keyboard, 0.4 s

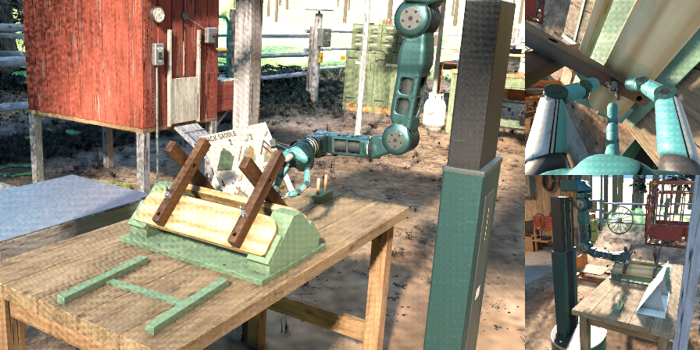R 78 482 1760, -43 69 -59, 40 73 56, 45, tips 0 -31 152, 26 15 153, -27 15 152. Base. Camera 641, 1 25 97, 100 -4 0

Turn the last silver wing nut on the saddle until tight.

> d19 r22 s28 i5 q8 j5
